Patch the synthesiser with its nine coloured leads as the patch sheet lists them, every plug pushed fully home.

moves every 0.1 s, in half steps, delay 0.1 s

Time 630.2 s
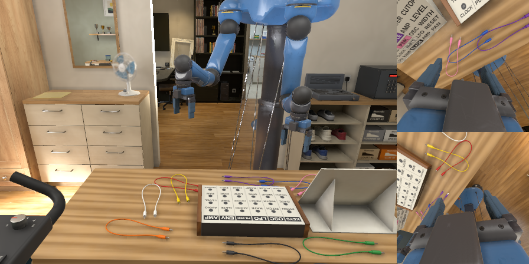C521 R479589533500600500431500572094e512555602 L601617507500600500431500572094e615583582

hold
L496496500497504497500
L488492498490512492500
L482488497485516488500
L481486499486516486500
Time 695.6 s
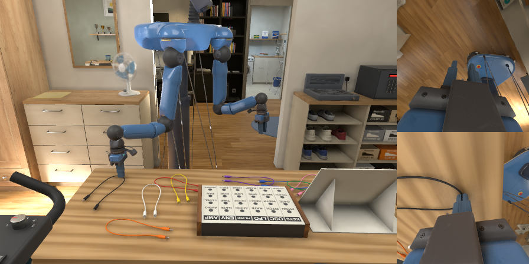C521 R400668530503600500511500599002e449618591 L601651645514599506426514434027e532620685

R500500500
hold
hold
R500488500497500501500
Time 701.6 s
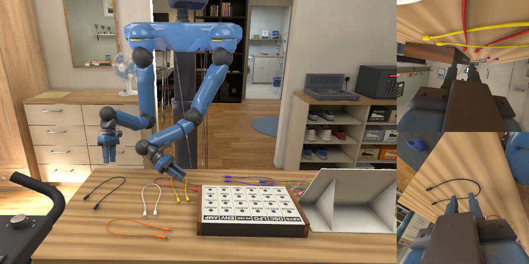C521 R390646525504595470546525585028e420620609 L479654504581550469535500593027e489604574

hold
hold
hold
L520510493500498500500
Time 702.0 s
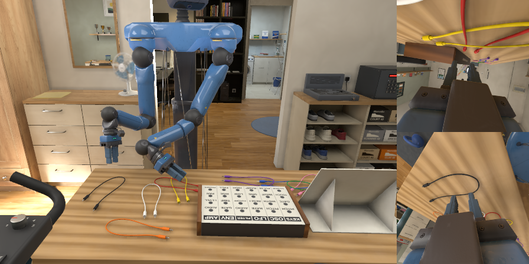C521 R392646525505595470546524585028e420620610 L479654505581550469535500594027e489604574

L542524486
L561538480500498500500
L569546477500496500500
L551542483
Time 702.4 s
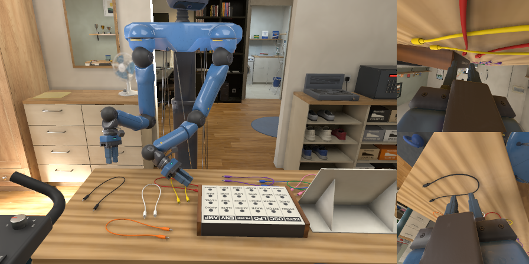C521 R392646525505595470546524585028e420620610 L489660501582550471534500594027e493606574

L526532493
L510520497
L500510500
hold
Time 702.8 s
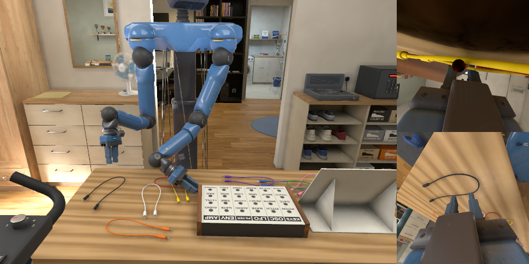C521 R392646525505595470546524585028e420620610 L495666499582549472533500595027e495606572

hold
R501500498
L499504502501500503472
hold
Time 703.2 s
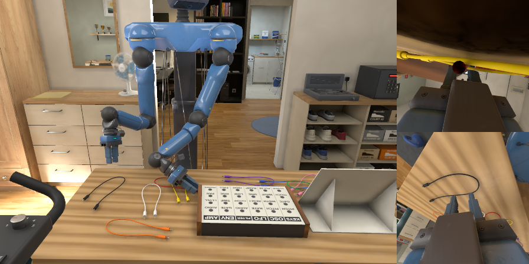C521 R393646525505595470546524585028e420620610 L495666499582549472533500594027e495606571

hold
hold
hold
L499504497
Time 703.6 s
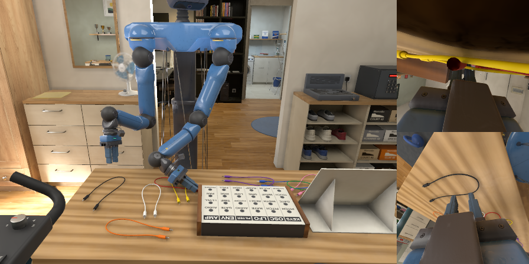C521 R392646525505595470546524585028e420620610 L495666500582550472533500595010e495606572

hold
hold
R520504493497496497500 L514494497
R542508484492494493500 L531484497
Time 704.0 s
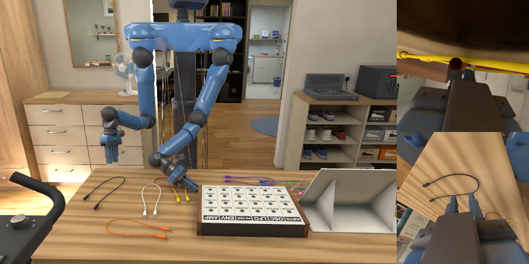C521 R393646525506595469546525585028e420620610 L495666500582550472533500595010e495606571

R575510477488490487500 L554470499506502507500
R601512476484486479500 L574462502511502515500
R612512481484486475500 L583460506517506523500
R615510486485488473500 L584462509520512531500
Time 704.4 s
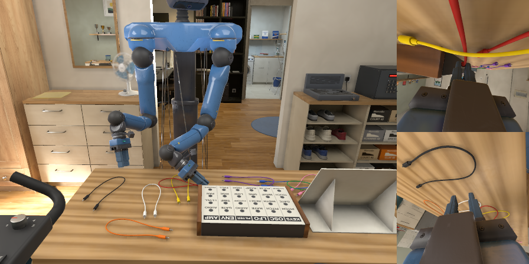C521 R411649520520590462542527587028e421620614 L508660499576559474534497594010e506613579

R620508488484490470500 L581462505516518532500
R628506489485490466500 L580460503509522531500
R632504490491490462500 L566462502503522525500
R632506490493492461500 L544470502501518515500
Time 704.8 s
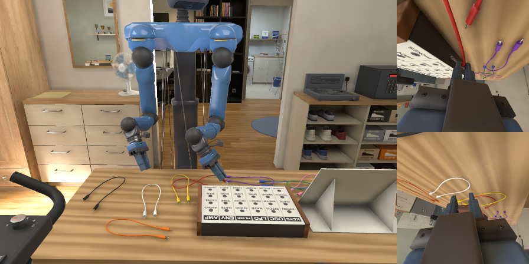C521 R438651517543579456541527587028e421619621 L526651501555578472548497587010e520618590

R631506492496496460500 L523482502500510506500
R631506492500496460500
R628506495504498461500
R621506501508500462500 L500500500
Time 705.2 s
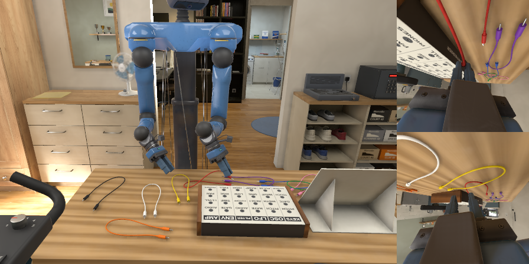C521 R467652515565562457544515588028e419620621 L531648501549581468554500584010e523619594

R598506507508500469500
R570504507506500479500
R541500505505500487500
hold
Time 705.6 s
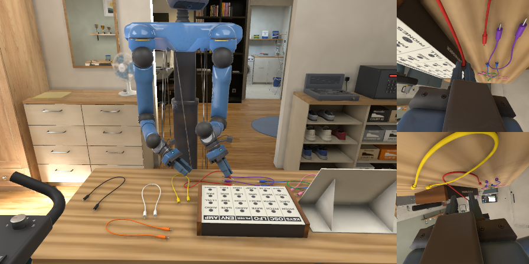C521 R486654517576551460546501589028e417620617 L531648501550581468554500584010e523619594

R502500501
hold
hold
R511500500500498500500 L502488494496498500500
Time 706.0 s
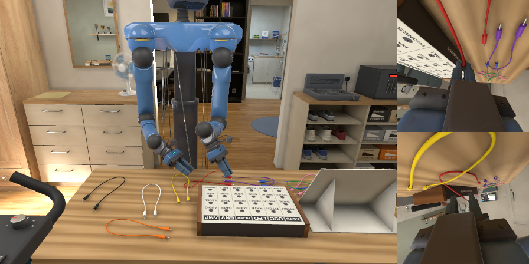C521 R487654517577550460546500589028e417620616 L531648501550581468554500584010e523619594

R527500497500492500500 L504470484489496500500
R553500497500484500500 L509442471482494502500
R581500496500478500500 L515414461473490503500
R597500498500474500500 L520398454467488502500
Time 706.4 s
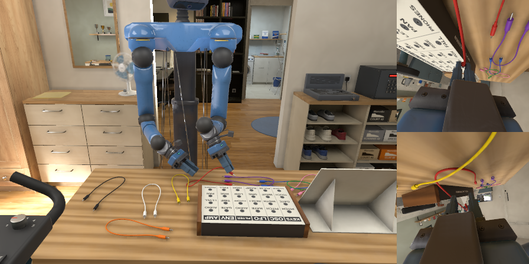C521 R495654516580550467539500592028e419620612 L532639497550578462551509586010e523619593

R599500499500472500500 L520394454465488502500
R583498502500476500500 L516410463470490501500
R559496503500482500500 L512436475478492500500
R531498503500490500500 L507462488487494499500
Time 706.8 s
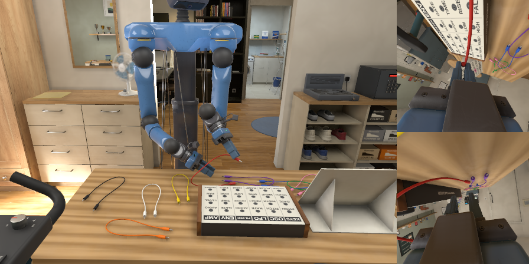C521 R515654516585550482521500598028e426619598 L536618488553568449543530585010e522617586

R510498502 L501484496
hold
hold
hold
